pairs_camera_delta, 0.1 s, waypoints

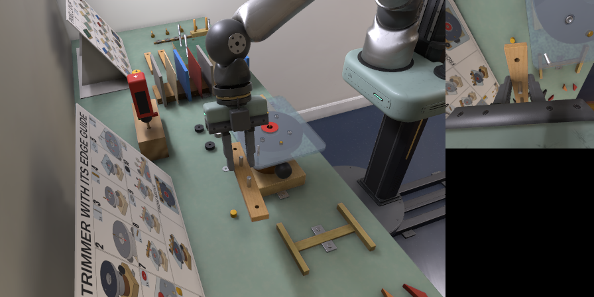R 35 26 687, 12 92 36, 98 -18 14, 29. Base. Camera 641, -5 -75 -66

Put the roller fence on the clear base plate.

position x=-2 y=-66 z=+30 rotation rx=+0.1 ry=+0.6 rz=+0.6 grip=-29 | base forward=+0 left=+0 turn_left=+0.0
